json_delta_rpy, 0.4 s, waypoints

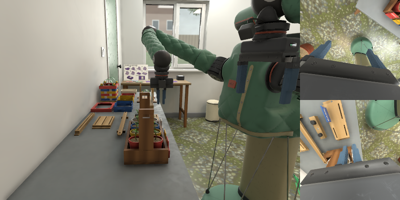R 532 -100 133, 0 1 -100, -97 26 0, 15. L 472 398 270, 0 0 -100, 0 -100 0, 110. Base. Camera 850 718 351, -29 -93 -23, -95 30 1

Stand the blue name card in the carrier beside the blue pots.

{"right": {"position": {"x": 26.8, "y": -96.7, "z": -17.2}, "rotation": {"roll": -0.3, "pitch": 0.1, "yaw": 0.0}}, "left": {"position": {"x": 0.1, "y": 0.2, "z": 0.1}}}
